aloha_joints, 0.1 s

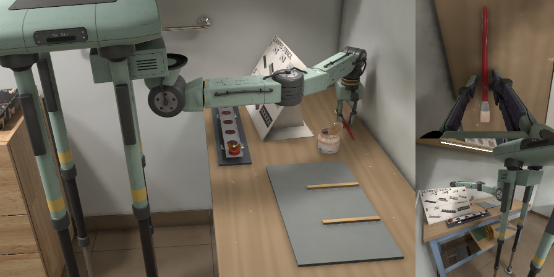R joints 12 90 -90 50 90 -90 -41, 891 149 22, 0 0 -100, -98 19 0, 30. Torso joints 610. Base. Camera 150 -1249 809, 13 86 -49, 98 -17 -4
[0.217, 1.569, -1.566, 0.876, 1.566, -1.576, -0.716, 0.25, 0.610, 0.000, 0.000, 0.000]

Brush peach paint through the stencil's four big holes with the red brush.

[0.217, 1.560, -1.568, 0.876, 1.561, -1.568, -0.716, 0.25, 0.610, 0.000, 0.000, 0.000]
